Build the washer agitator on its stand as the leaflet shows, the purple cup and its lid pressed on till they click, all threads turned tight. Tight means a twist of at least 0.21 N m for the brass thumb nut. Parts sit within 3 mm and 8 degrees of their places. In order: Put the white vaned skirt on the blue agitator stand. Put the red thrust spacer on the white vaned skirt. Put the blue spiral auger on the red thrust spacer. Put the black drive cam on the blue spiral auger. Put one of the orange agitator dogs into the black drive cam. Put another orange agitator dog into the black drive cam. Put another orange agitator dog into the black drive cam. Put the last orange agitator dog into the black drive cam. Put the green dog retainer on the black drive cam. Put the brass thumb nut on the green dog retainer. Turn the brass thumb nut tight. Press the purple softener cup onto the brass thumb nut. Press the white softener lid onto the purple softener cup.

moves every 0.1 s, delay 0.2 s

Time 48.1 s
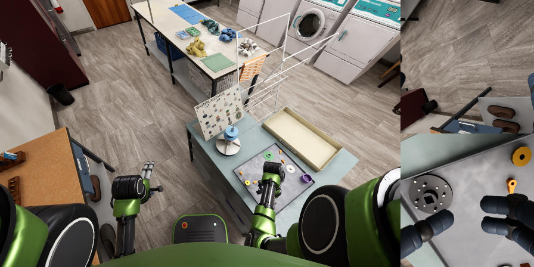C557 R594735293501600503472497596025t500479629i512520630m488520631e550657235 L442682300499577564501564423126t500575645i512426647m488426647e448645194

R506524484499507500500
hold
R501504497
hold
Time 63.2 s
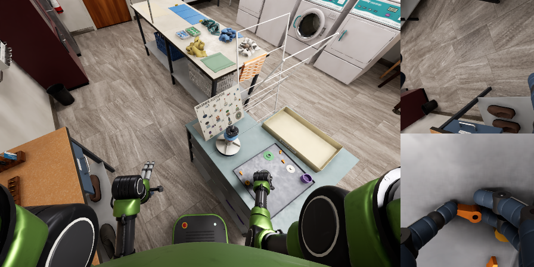C557 R593758317497600499422497437019t500482645i512514646m488520647e552658238 L442682300499577564501564423126t500575645i512426647m488426647e447645194

hold
R499488500
R498476502
R495461509500499500500
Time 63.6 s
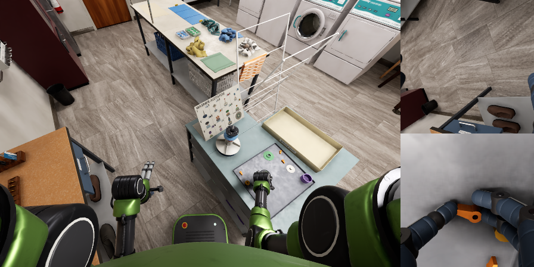C557 R593758317497600499422497437018t500481645i512513645m488520647e552658238 L442682300499577564501564423126t500575645i512426647m488426647e447645194

R490450517500498500500
R484443529500496500500
R478440539500496500500
R474441547500495500500
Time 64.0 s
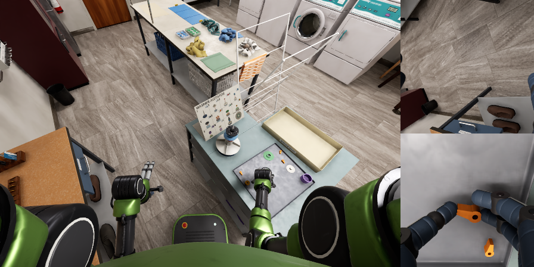C557 R592748319498600499423498437018t500481645i512513645m488520647e551657235 L442682300499577564501564423126t500575645i512426647m488426647e447645194

R472443552500495500500
R470446555500494500500
R469449557500494501500
R467451558500494501500
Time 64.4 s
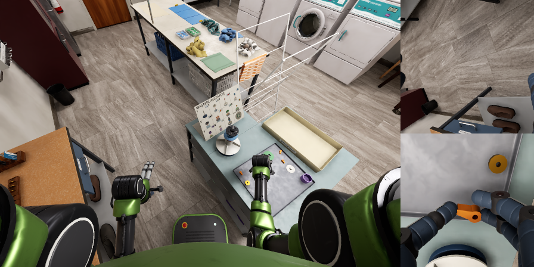C557 R585730333498600499426498433018t500481645i512513645m488520647e553658239 L442682301499577564501564423126t500575645i512426647m488426647e447645194

R467453560500495501500
R466455561500495500500
R466457562500495500500
R466460561500495500500
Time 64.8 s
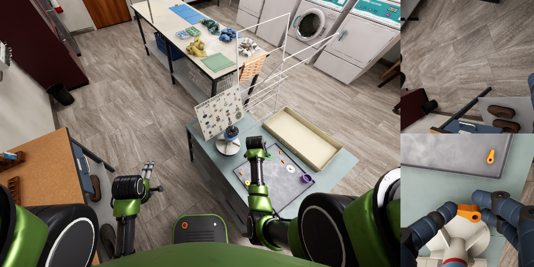C557 R575714351498600499430498428018t500481645i512513645m488520647e556658252 L442682300499577564501564423126t500575645i512426647m488426647e447645194

R467465559500496500500
R472475551500497500500
R478486540
R486494524
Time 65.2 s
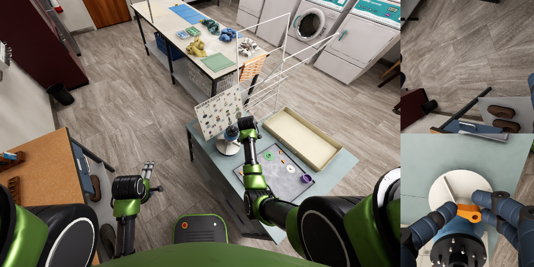C557 R564702370498600499434498425018t500481645i512513645m488520647e555654271 L442682300499577564501564423126t500575645i512426647m488426647e447645194

hold
hold
hold
hold
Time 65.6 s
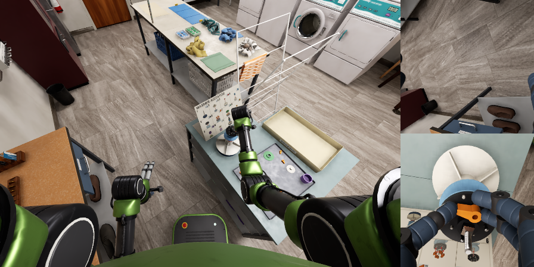C557 R559699380498600498435498424018t500481645i512513645m488520647e553650282 L442682300499577564501564423126t500575645i512426647m488426647e448645193

hold
hold
R499501500500498500500
R499502500499497500500
R500504499
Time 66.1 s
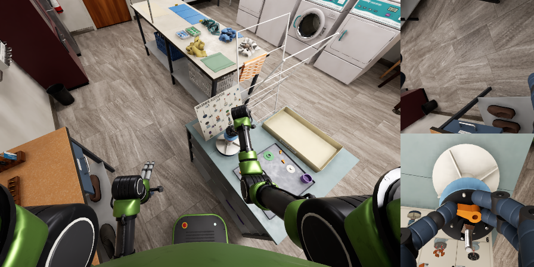C557 R558699381498600499435498424018t500481645i512513645m488520647e553650282 L442682300499577564501564423126t500575645i512426647m488426647e448645194

R500506499
R500507499
R500507499
R500507499500501500500
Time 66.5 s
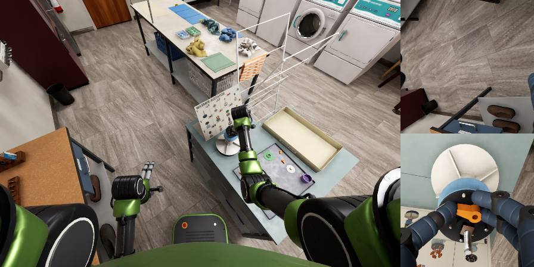C557 R558700381498600498437497422018t500481645i512513645m488520647e553650282 L442682300499577564501564423126t500575645i512426647m488426647e448645194

R500507498t500503499m500494498
Rt500501500m500498500
Rt500499500i500501500m500501500
Rt500498500i500503500m500502500
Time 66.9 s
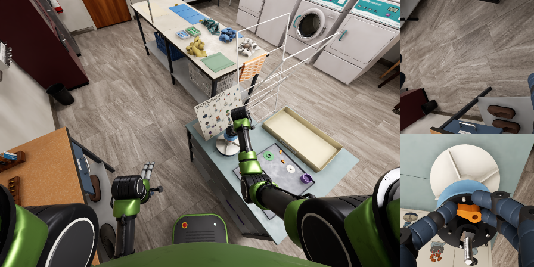C557 R558702381498600497437497423018t500481645i512513645m488520647e553650282 L442682300499577564501564423126t500575645i512426647m488426647e448645194

R499500499t500497500i500504500m500503500
Rt500497500i500504500m500503500
Ri500505501m500502500
Ri500505501m500500499
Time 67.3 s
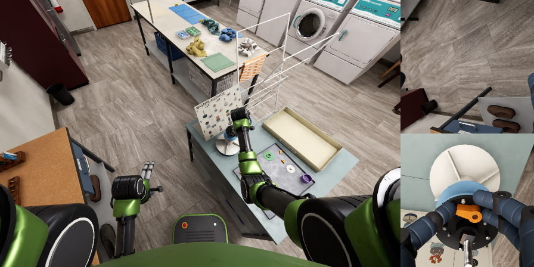C557 R558703380498600497437497423023t500479646i512515645m488522648e553650282 L442682300499577564501564423126t500575645i512426647m488426647e448645194

Rm500499499
hold
Rm500499500
Ri500501501
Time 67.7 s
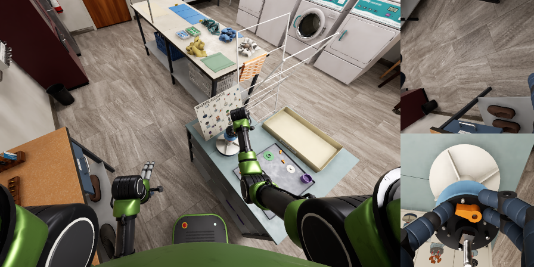C557 R558703381498600497437497423028t500477646i512521646m488523647e553650282 L442682300499577564501564423126t500575645i512426647m488426647e448645194

hold
Ri500501500
hold
R500498499501501500500
R500491499500504500500
R500483498500508500500
R501477496501517501500
R503477492501526502500t500499500i500501500m500501500
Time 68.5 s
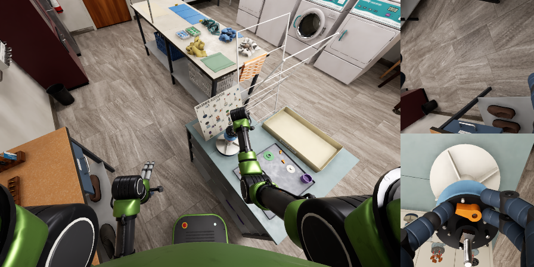C557 R558702381498600498435497424028t500477646i512522646m488522647e553650282 L442682300499577564501564423126t500575645i512426647m488426647e448645194

R506484484502535503500
R508492478503543503500
R509502473504550503500
R510510472504556503500
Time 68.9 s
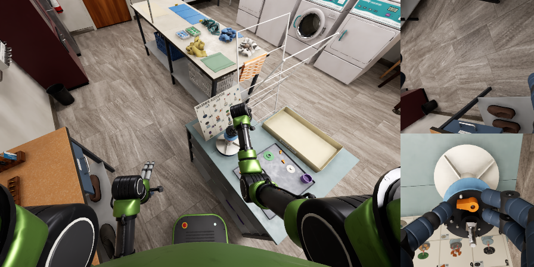C557 R559696378496600500417496445030t500476646i512523646m488523647e552650283 L442682300499577564501564423126t500575645i512426647m488426647e448645194

R509515472505560502500
R509518473506562502500
R509520474511562502500
R509521474517561503500
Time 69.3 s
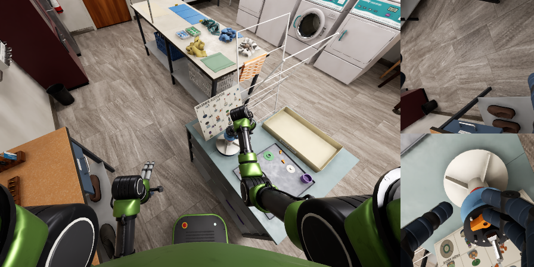C557 R562699370494600508400494501030t500476646i512523647m488523647e553651280 L442682300499577564501564423126t500575645i512426647m488426647e448645194

R508522475522560504500
R507521475525560506500
R507521477524560509500
R506520479522561511500
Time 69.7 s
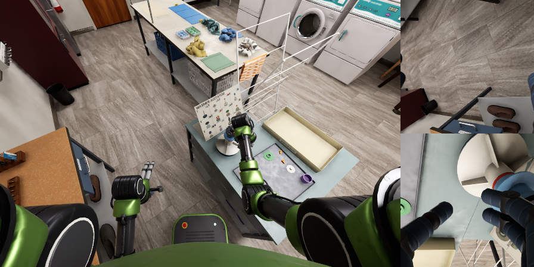C557 R564707362504595531427482566030t500476646i512523647m488523647e554654270 L442682300499577564501564423126t500575645i512426647m488426647e448645194

R506519482517562513500
R505518483512563514500
R505517485507564514500
R505517485502564514500
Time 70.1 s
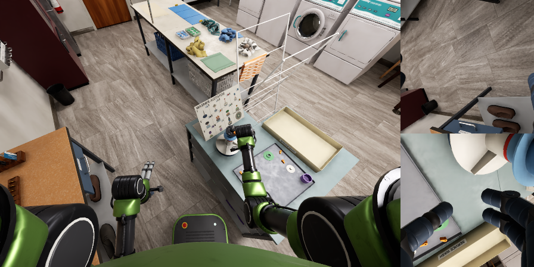C557 R566712357516589544477460589030t500476646i512523647m488523647e554656263 L442682300499577564501564423126t500575645i512426647m488426647e448645194

R505517486496564513500
R505518487490564512500
R505519488483562510500
R506520488477560508500
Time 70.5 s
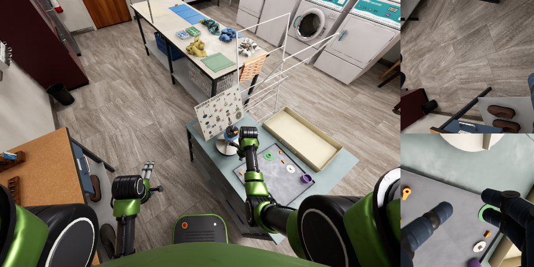C557 R568718353529591529544460580030t500476646i512523647m488523647e556656263 L442682300499577564501564423126t500575645i512426647m488426647e448645194

R506521488474559507500
R507522487475559506500
R507523486480561505500
R508524484487563503500
